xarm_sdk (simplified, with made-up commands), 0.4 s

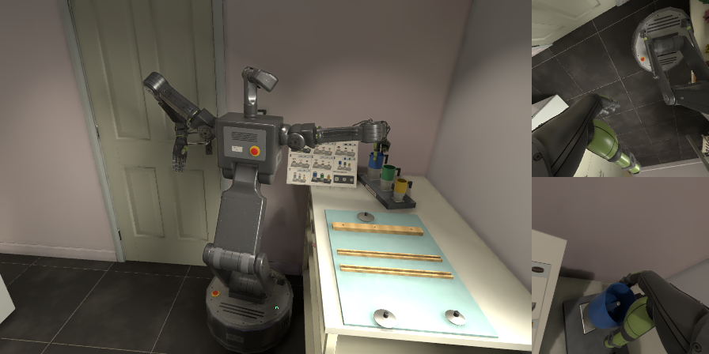R 435 -618 163, 1 1 -100, 94 -34 0, 96, tips 10 -7 124, 24 104 124, 7 104 125, -10 42 59, -22 40 54. L 24 379 162, -88 -37 -30, -21 -25 94, 96, tips 15 12 123, 21 -106 124, 4 -106 125, -13 -107 122, -28 -104 102. Base. Camera -1319 -438 785, 88 23 -42, 27 -96 2
right.set_servo_cartesian([434.7, -618.5, 163.3, 179.7, -0.6, 70.3])
right.set_gripper_position(850)
right.move_thumb(10.3, -7.3, 123.6)
right.move_index(24.3, 103.9, 124.5)
right.move_middle(6.5, 103.6, 125.2)
right.move_ring(-10.4, 41.5, 59.1)
right.move_little(-22.0, 40.5, 53.6)
left.set_servo_cartesian([24.0, 378.6, 161.9, 107.4, 8.4, -64.7])
left.set_gripper_position(850)
left.move_thumb(15.0, 12.0, 123.1)
left.move_index(21.1, -105.7, 124.2)
left.move_middle(4.0, -106.2, 125.3)
left.move_ring(-12.5, -106.9, 121.5)
left.move_little(-28.1, -104.4, 102.2)
base.move(0.0, 0.0, 0.0)

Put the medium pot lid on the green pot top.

right.set_servo_cartesian([434.5, -618.8, 183.7, 179.8, -0.7, 79.1])
right.set_gripper_position(831)
right.move_thumb(14.0, -7.9, 124.3)
right.move_index(24.0, 101.5, 125.4)
right.move_middle(6.3, 101.6, 125.2)
right.move_ring(-10.3, 40.6, 64.7)
right.move_little(-21.7, 39.5, 57.9)
left.set_servo_cartesian([24.0, 378.7, 161.8, 107.4, 8.4, -64.7])
base.move(-0.2, 0.1, 0.0)
